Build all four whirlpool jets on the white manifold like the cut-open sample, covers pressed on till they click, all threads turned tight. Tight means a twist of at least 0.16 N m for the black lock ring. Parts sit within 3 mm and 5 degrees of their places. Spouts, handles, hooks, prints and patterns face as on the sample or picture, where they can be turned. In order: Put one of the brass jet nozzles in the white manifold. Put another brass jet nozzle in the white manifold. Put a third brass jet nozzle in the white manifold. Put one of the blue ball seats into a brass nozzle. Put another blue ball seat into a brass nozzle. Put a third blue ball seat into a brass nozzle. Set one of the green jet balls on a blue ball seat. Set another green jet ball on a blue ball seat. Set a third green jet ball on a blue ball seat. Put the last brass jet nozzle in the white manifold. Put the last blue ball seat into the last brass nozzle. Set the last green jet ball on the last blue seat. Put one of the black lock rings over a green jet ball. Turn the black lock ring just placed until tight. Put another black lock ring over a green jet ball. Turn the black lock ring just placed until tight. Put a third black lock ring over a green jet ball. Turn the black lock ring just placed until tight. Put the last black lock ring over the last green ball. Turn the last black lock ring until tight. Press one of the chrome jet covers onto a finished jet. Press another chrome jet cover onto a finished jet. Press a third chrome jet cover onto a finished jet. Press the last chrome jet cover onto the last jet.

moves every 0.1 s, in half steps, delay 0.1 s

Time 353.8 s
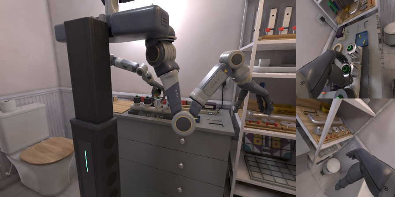C514 R606549402500600500600500503096t515488623i521606624m504606625r487607622l472604602e535559393 L517563515500600500403500477056t515490625i524420626m506419626r490456556l478458551e422493541

Lt500504500i500496500m500496500
L497498499t500510500i500489500m500489500r500502504l500500502
L496488500t500507500r500501503l500502503
L494474501500498500500t500504499m500494499r500502506l501503506e497476499
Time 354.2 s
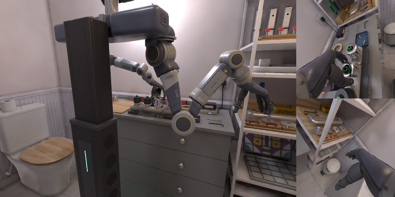C514 R606549402499600500600501503096t515488623i521606624m504606625r487607622l472604602e535559393 L517563515500600500403500477072t515498625i524411626m506411626r490458558l478458552e422492541

L482460509500496500500r500501503l501501503
L466450522500494500500l501502503
L444458540500492500500r500500502l501501503
L425470551500492500500e410470487
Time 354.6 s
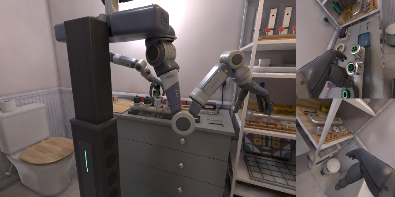C514 R607549402499600500600501503096t515488623i521606624m504606625r487607622l472604602e535558393 L513553519500600500404500473077t515499624i524408626m506408625r490459561l478461556e413485541

L417482558500492500500r500500502e404472479
L416492560500492500500r500500502l500500501e403482473
L416500560500492500500r500500502l500500501e409494467
L416504560500492500500e416494462
